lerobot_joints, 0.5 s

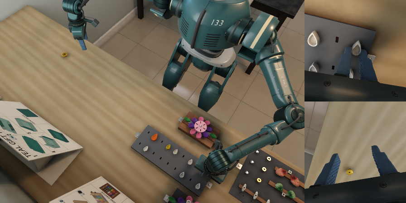R joints 102 91 -98 106 -89 93 -115, 361 -480 158, 1 0 -100, 77 64 1, 62. L joints 68 50 -76 80 77 -84 30, 523 324 31, 1 0 -100, -1 100 0, 16. Torso joints 370. Base. Camera 806 255 962, -40 -29 -87, -59 81 1
{"right_j1.pos": 102.2, "right_j2.pos": 91.1, "right_j3.pos": -98.2, "right_j4.pos": 106.4, "right_j5.pos": -89.5, "right_j6.pos": 93.3, "right_j7.pos": -114.7, "right_grip.pos": 56, "left_j1.pos": 68.3, "left_j2.pos": 49.8, "left_j3.pos": -76.0, "left_j4.pos": 80.1, "left_j5.pos": 76.6, "left_j6.pos": -84.4, "left_j7.pos": 29.8, "left_grip.pos": 14, "t1.pos": 370.4, "forward.pos": 0.0, "left.pos": 0.0, "turn_left.pos": 0.0}

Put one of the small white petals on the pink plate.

{"right_j1.pos": 102.2, "right_j2.pos": 91.1, "right_j3.pos": -98.2, "right_j4.pos": 106.4, "right_j5.pos": -89.5, "right_j6.pos": 93.3, "right_j7.pos": -114.7, "right_grip.pos": 56, "left_j1.pos": 70.1, "left_j2.pos": 50.7, "left_j3.pos": -75.0, "left_j4.pos": 82.3, "left_j5.pos": 77.4, "left_j6.pos": -87.5, "left_j7.pos": 31.8, "left_grip.pos": 11, "t1.pos": 370.4, "forward.pos": 0.0, "left.pos": -0.1, "turn_left.pos": 0.0}
